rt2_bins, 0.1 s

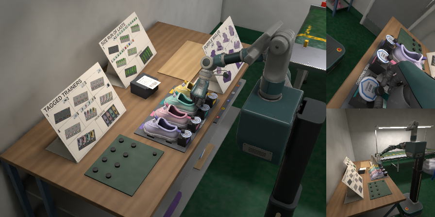R 427 -359 890, 1 0 -100, 0 100 0, 11, tips 17 28 106, 18 64 108, 7 44 68, -10 41 60, -21 41 55. Base. Camera -95 1026 2115, 36 -67 -65, -88 -47 0

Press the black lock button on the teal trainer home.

0 128 127 131 128 128 128 228 128 128 128 128 128 128 128 128 129 128 128 129 128 127 129 128 128 128
